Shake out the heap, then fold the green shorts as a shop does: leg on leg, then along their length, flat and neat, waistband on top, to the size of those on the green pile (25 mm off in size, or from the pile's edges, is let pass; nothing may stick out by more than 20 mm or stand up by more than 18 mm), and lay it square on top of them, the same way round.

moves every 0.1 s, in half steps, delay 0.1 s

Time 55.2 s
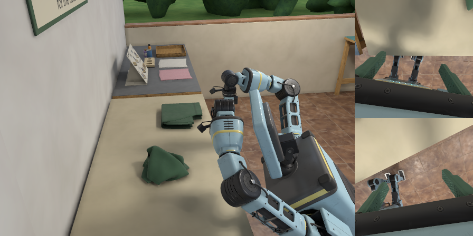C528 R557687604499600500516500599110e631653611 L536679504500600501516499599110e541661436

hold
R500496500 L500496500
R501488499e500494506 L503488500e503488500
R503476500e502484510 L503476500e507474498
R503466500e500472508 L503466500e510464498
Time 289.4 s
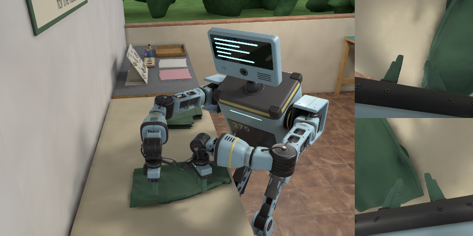C528 R468719506500600500499500400043e476659582 L515719508500600500464500593043e587667480

L500500500
R501500501
hold
hold
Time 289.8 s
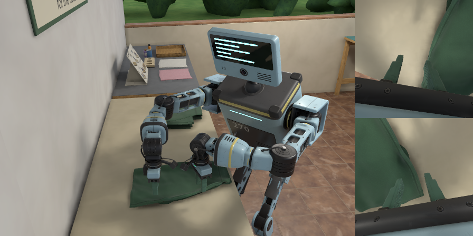C528 R468719506500600500499500400043e476659582 L515719508500600501464500593043e587667480

L499500501
hold
hold
hold
R506468511500532500517 L514468485499492501517
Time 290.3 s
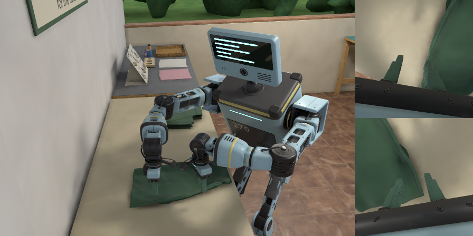C528 R468719506500600500499500400043e476659582 L515719509500600501464500593043e586667480

R513434524500564500533 L525436471499486501533
R518418531500576500500 L530420465500486500500
R518426531500574500500e488452530 L530424465500486497500e515480490
R514426529500574500500e492450529 L529426464499484499500e529456486
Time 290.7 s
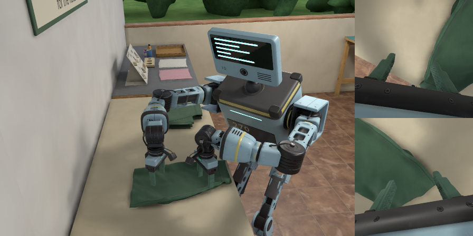C528 R471703512499600500449499414076e473649589 L521703502500600500454500589076e593661476

R515424528501576499500e497452527 L527426465500484500500e532448486
R516424529501574499500e498456526 L529424467500486500500e529456486
R516426529500574500500e501454525 L530426465500486500500e531450491
R516436529500574500500e499460527 L529436464500484500500e534446496
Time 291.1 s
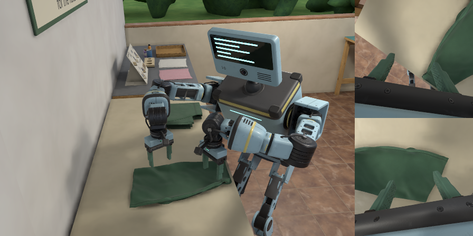C528 R474689517500600500414500449076e472641594 L527689495500600500446500584076e598652474

R515446531500576500500e501464525 L529446467501484499500e531456496
R515450528500576500500e501466525 L529450467501486499500e535456500
R515454528501574499500e502468524 L529454467499486499500e534460502
R516468529500574500500e499472527 L529470464499484499500e531476499
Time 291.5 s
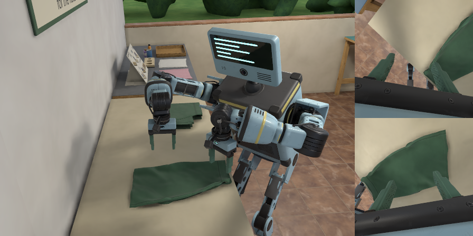C528 R478677524499600500400499505076e472633600 L533676487500600500436500577076e605642473

R515492531500574500500e497482527 L527492465500486500500
R515502528501576499500e495488528 L527500465500486500500
R514500526499570499500e497486527 L527500468500486500500
R509500517500542500500 L518500481500492500500
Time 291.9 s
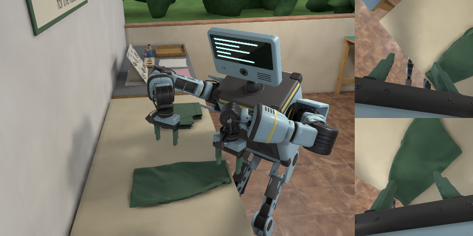C528 R481674530500600500419500558076e472628606 L539674480500600500428500569076e613639471

hold
hold
hold
hold
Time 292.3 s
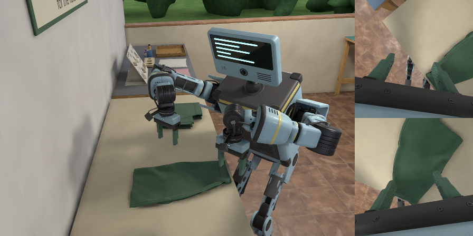C528 R482674532500600500426500567076e472627608 L541674478500600500426500568076e615639470

hold
B500501498
B499504491
B499509482
B498515472
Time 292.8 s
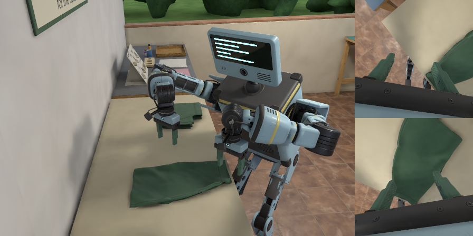C528 R481674533500600500427500568076e472627609 L539674479500600500428500569076e614639470

B498520463
B497524456
B497527449
B497530443
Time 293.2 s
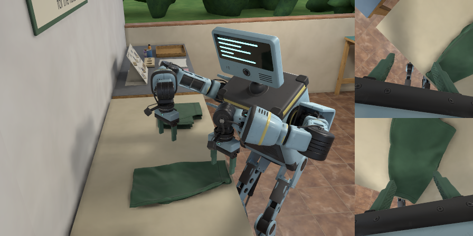C528 R481674542500600500436500577076e480627617 L532674481500600500437500577076e606639464

B497532438
B497535434
B498536432
B498536431
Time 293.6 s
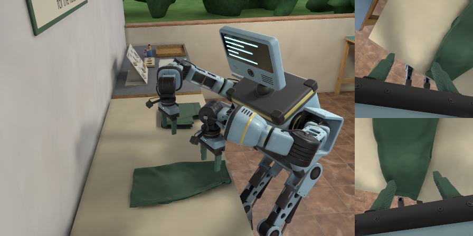C528 R483674557500600500452500588076e496627631 L521674487500600500453500588076e591639457

B497536431
B497536432
B497533437
B497531440
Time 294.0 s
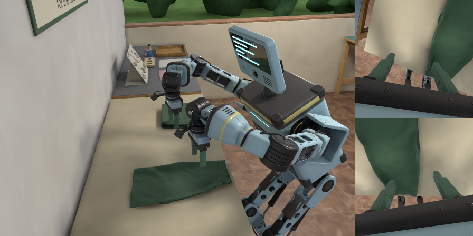C528 R488674572500600500471500596076e517627642 L511674496500600500472500596076e572639451

B497529445
B498525453
B498521460
B498516468
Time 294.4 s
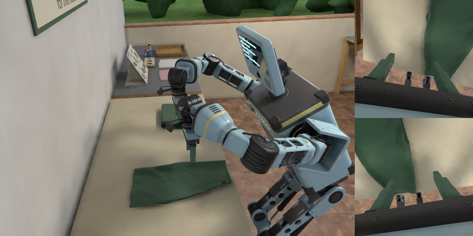C528 R494674583500600500487500599076e534627647 L505674504500600500488500599076e557639450

B499512477
B499507487
hold
hold
